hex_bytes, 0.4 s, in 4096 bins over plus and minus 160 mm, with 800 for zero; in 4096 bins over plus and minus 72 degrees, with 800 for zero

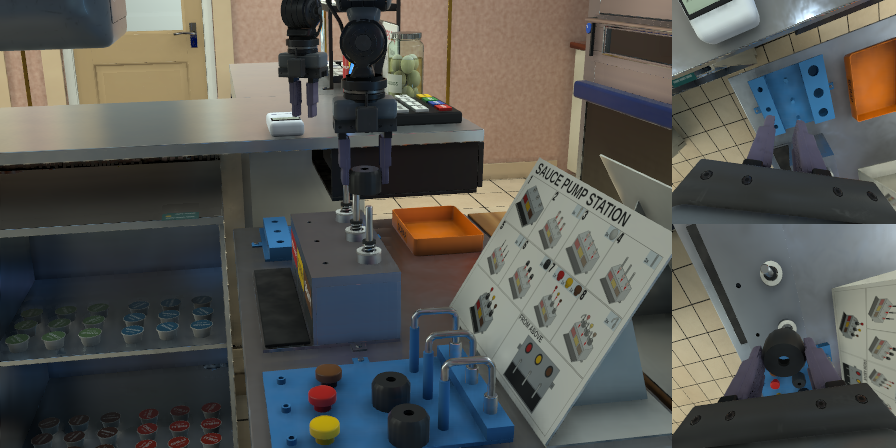R 40 309 1204, 0 100 0, 100 0 6, 51. L -73 286 1681, 0 100 0, 93 0 -36, 26. Base. Camera 561, -1 31 95, 100 2 0

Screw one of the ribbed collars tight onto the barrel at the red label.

CBE8117DE8068095A0826800800800800800800BA5800800800
